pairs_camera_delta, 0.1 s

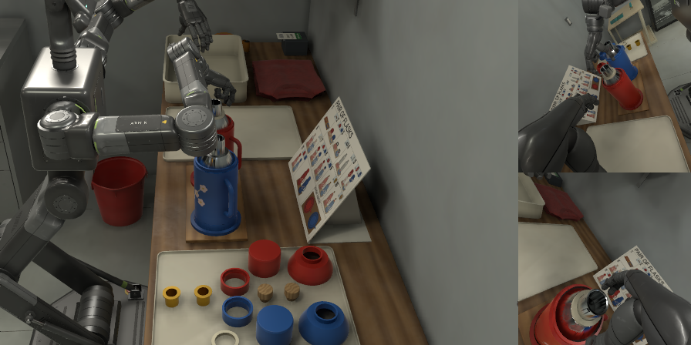R -134 -204 1836, -3 82 57, 82 -31 48, 78, tips 14 0 124, 24 93 126, 6 92 126, -10 42 57, -22 41 52. L -232 -430 2038, -4 83 56, -51 -50 70, 96, tips 15 30 112, 21 -123 113, 4 -123 114, -12 -124 110, -29 -119 90. Base. Camera 1181, 4 -82 -57

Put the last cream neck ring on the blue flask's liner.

R: position x=+6 y=+15 z=-53 rotation rx=-0.1 ry=+0.5 rz=+0.4 grip=+9 thumb thumb_x=+0 thumb_y=-3 thumb_z=+0 index index_x=+0 index_y=+5 index_z=+0 middle middle_x=+0 middle_y=+4 middle_z=+0 ring ring_x=+0 ring_y=-1 ring_z=+6 little little_x=+1 little_y=-3 little_z=+6 | L: position x=+0 y=+1 z=+0 rotation rx=+0.1 ry=+0.0 rz=+0.0 thumb thumb_x=+0 thumb_y=+1 thumb_z=+0 index index_x=+0 index_y=+0 index_z=+0 middle middle_x=+0 middle_y=+0 middle_z=+0 ring ring_x=+0 ring_y=+0 ring_z=+0 little little_x=+0 little_y=-1 little_z=-1 | base forward=+0 left=+0 turn_left=+0.0
